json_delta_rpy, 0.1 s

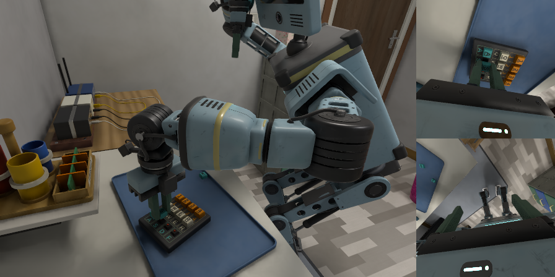R 364 37 325, 0 0 -100, 0 -100 0, 110. L 491 541 57, -1 1 -100, -60 -80 0, 18. Base. Camera 341 932 467, 11 -87 -48, -99 -14 2

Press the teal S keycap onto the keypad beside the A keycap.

{"left": {"position": {"x": 0.0, "y": 0.1, "z": -0.6}, "grip": 0.09}}
